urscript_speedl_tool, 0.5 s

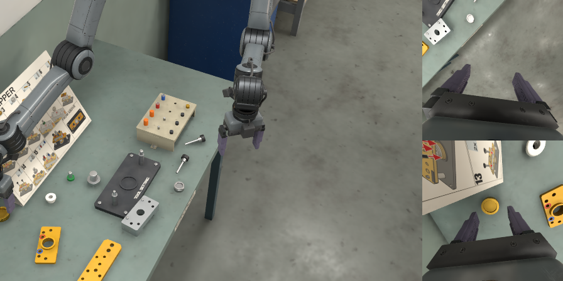R -506 1395 1047, 0 100 0, 95 0 -31, 64. L 177 1167 1119, 0 100 0, 95 0 31, 94. Base. Camera 1461, 6 72 70, 100 -8 0

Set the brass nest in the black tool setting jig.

speedl(in_tool([0.003, -0.009, 0.018, -0.01, 0.00, 0.40]), a=5) # right
rq_move(81) # right
speedl(in_tool([0.000, 0.000, 0.000, 0.00, 0.00, 0.00]), a=5) # left
rq_move(0) # left
set_base([0.000, 0.000, 0.000])
